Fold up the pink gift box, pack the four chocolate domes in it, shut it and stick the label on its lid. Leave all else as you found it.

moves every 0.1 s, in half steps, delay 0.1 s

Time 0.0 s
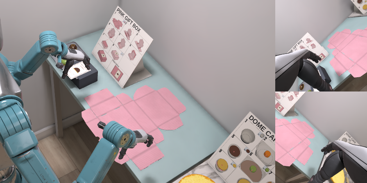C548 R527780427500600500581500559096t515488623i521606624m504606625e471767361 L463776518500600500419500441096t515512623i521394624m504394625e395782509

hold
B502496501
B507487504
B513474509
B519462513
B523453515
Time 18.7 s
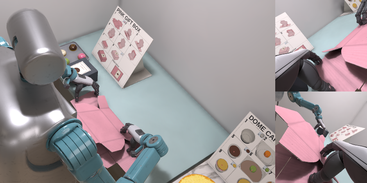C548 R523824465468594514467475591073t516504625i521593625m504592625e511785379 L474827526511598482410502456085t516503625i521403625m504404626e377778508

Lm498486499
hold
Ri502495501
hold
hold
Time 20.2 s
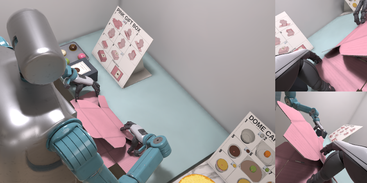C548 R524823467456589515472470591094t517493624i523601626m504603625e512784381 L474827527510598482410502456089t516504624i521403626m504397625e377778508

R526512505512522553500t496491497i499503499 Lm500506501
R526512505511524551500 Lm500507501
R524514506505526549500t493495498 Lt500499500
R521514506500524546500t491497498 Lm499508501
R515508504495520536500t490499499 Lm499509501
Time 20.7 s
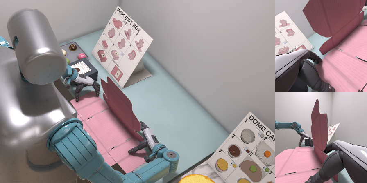C548 R530823468428562531505460591096t521486622i522606624m504606625e515783389 L474827527510598482410501456088t515504624i521403625m504398625e377779508

R509498505492514527500t490501500 L495514494m499510501
R504492508488506516500t491504501 L491498493m500510501
R501490508487498507500t494505501 L489484491m500511501
R499494504490496503500t501502501 L494482495m500508501
Rt504500501 Lm500498500
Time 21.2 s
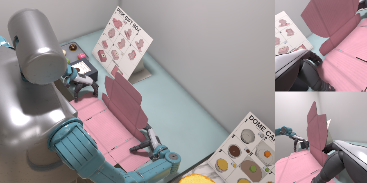C548 R531821470420552530517471594096t510488622i522606624m504606625e516782391 L473825526508598481410499456083t515503624i521403625m504409626e377778508

R500500500 Lm500494500
Rt503500500 Lm500494499
hold
R495504496504500501500 L497506498500498500500
R488506486511498499500 L492518494500494500500
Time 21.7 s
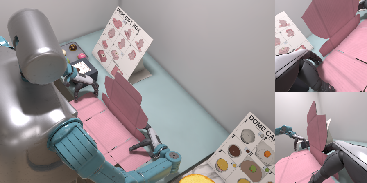C548 R531821470420552530516472595096t515487623i522606624m504606625e516782391 L473825526507598480410498456085t515503624i521403625m504403625e377778509

R485508483514496495500 L489524489500492500500
R489508489513496493500 L489522489500492500500
R490508497510492487500 L489522491m500501501
R489510501506486482500i499500500 Lm500503502
R485508503502480474500 Lm500505502
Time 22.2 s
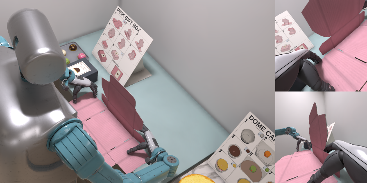C548 R528823467422555531509461592096t517488623i521606624m504606625e514783390 L472827524511598482413501451087t515503624i521403625m504399624e374779505

R478506503501474466500t496500500 Lm500506502
R470506502499470459500t494500500i500499500
R468508503497470455500t492499499 Lm499507502
R470512502495474451500t491499499 Lm499508502
R473516502494478450500t489499499i501500500
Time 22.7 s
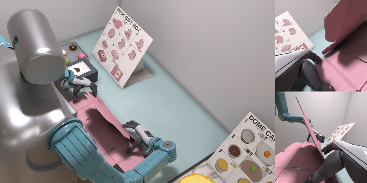C548 R523823467440579513475466591096t521488623i520605624m504606625e515782389 L472827524512598483413502451087t515503624i521403626m505400624e374779505

R477518500494484455500t490499499 Lm499509503
R483518499495488461500t488499499
R488516499496490472500t487500499 Lm499510502
R491516498498494486500 L494520495
Rt502501501i501498501 Lm499510501
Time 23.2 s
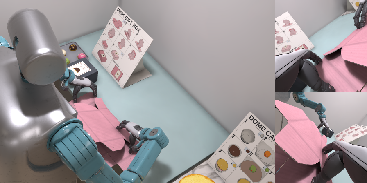C548 R521825467469595505456481588096t509487622i521607623m504607625e515783385 L472827524512598483413502451086t515503624i521403626m504401625e374779505

R491516498494498498500t506500501
Rt507501501 Lm499510501
Rt507501501i502497501
Ri502496501m501499501 Lm499511501
Ri502495501
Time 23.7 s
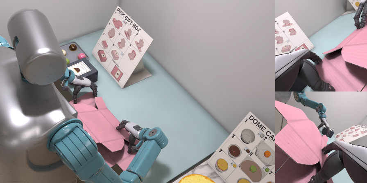C548 R521825468469595505456481588096t516488623i521607624m504607625e514783384 L472827524512598483413502451086t515503624i521403626m504402625e374779505

Ri501494501
Ri501493502
Rt500501500i501490503 Lm499511501
Ri500487504 Lm499512501
Rt499501501
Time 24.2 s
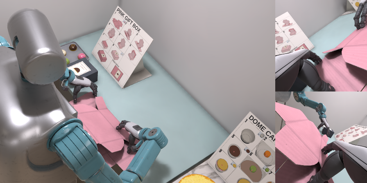C548 R520825468469595505456481588096t517487623i521605624m504606626e514783384 L472827524512598483413502451086t515503624i521403626m504402625e374779505

R495514496
Ri501487503
R496514495i501487503
Rt499500500 Lm500513501
Rm499500499
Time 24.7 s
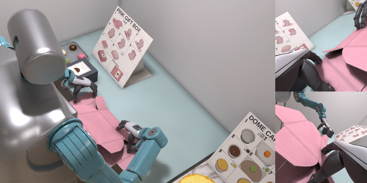C548 R520825468469595505456481588096t516488623i521603625m505606626e514783385 L472827524512598483413502451086t515503624i521403626m504402625e374779505

hold
hold
Rm500501500 Lm499513501
hold
Lm499514501
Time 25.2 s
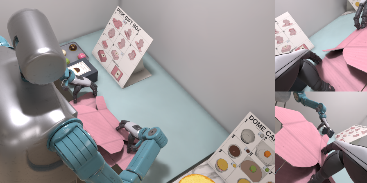C548 R520825468469595505456481588096t516488623i521602625m504606625e514783385 L472827525512598483413502451086t515503624i521403626m504402625e374779505

hold
hold
Rt499501500
Lm499514501
hold
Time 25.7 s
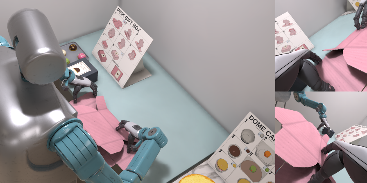C548 R520825468469595505456481588096t515488623i521602625m504607625e514783385 L472827525512598483413502451085t515503624i521403626m504403625e374779505

hold
Rt499500499
Rt499499499 Lm499514501
Rt499498498
Rt499496498
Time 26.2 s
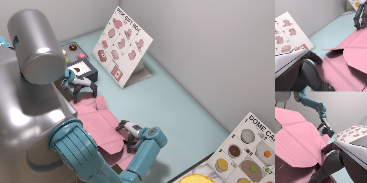C548 R520825468469595505456481588096t515487622i521602625m504607625e514783385 L472827525512598483413502451085t515503624i521403626m504403625e374779505

Rt499497499
Rt500500501
Rt501502502
Ri500488502
Rt501503501
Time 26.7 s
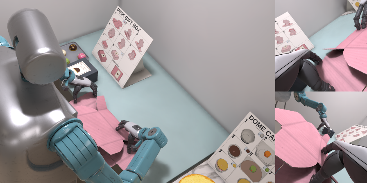C548 R520825468469595504456482588096t514485622i521602625m504607625e514783385 L472827525512598483413502451085t515503624i521403626m504403625e374779505

Rt501504501
hold
hold
Rt501503501
hold
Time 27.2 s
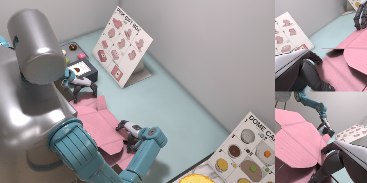C548 R520826468469595504456482588096t515488622i521601625m504607625e514783385 L472827525512598483413502451085t515503624i521403626m504403625e374779505

Rt500502500
Rt500500499 Lm499513500
Rt499497498
Rt499495498
Ri499489502 Lm499510501
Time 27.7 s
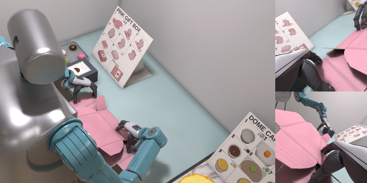C548 R520826468469595504456482588096t515487621i521601625m504607625e514783385 L472827524512598483413502452084t515503624i521403626m504406625e374779505

L491520495494498508500
Lm498509501
Lm498508501
hold
Lm498507502
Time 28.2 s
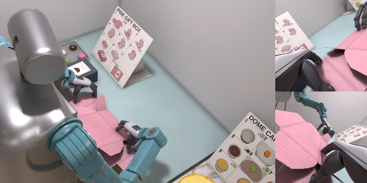C548 R520826468469595504455482588096t515484620i521601625m504607625e514783385 L472827524512598483413502451084t515503624i521403626m504406625e374779505

hold
hold
Lm499506502
hold
R508506496499502512500 Lm499505501
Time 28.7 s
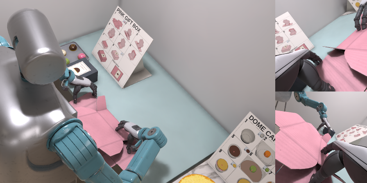C548 R519826468469595504455482588096t515484620i521600625m504607625e514783385 L472827524512598483413502451084t515503624i521403626m504405626e374779505

R515502497502506527500t501500500
R524500498504512541500 L492520497m498505501
R527498501508518549500 L494516498497500508500m498504501
R530500500508524552500 L496512499496500505500
R531502499506528550500t498499500i500504500 L497510500498500503500
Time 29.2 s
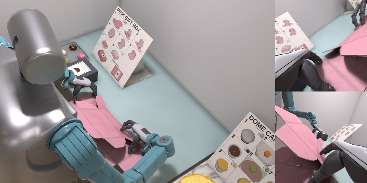C548 R523824468443581513472466590096t517485620i520590627m504607625e516782388 L472827524512598483413502451084t515503624i521403626m504405625e374779505

R530506498505530546500t497499500i501512498 L499508502m498503501
R528510496503532545500t496499499i501514497 L500508503m499502501
R520506497497526536500 L502508504m499501501
R510500500493516525500t495499499 L502506507498500503500m499500501
R504494501489508514500t495499499 L502498507496500505500m499498501
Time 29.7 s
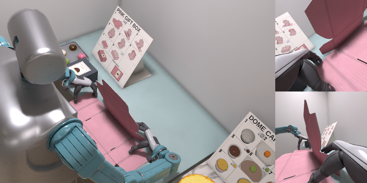C548 R530823468422556529508462592096t516485620i521605624m504607625e516782392 L473826525512598483413502451082t515503624i521403626m504408626e375779505

R504490505484502511500t499501502 L504490505495498506500m499496500
R502494504486500505500t501503503 L505488504495498506500m499495500
R500496503t502503503 L502492501m501497499
R500500500499500502500
hold
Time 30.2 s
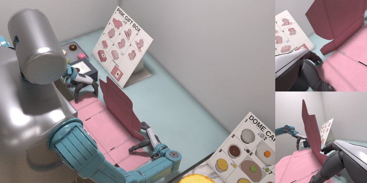C548 R530821469420553526512472595096t514488623i521605624m504607625e517782391 L473825525509598480413498451085t515503624i521403626m503404626e377779507

hold
hold
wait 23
R500498500
Re498510496 Le499504504
Re496520492 L500498500e499512507
